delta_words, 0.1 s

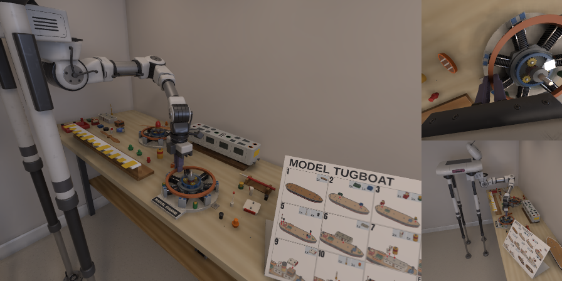R -92 442 688, 0 100 0, 65 0 -76, 9. Base. Camera 501, 3 41 91, 100 -8 0

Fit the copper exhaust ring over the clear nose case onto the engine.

R left 1 down 6 tipaway 0 close 9 B500500500
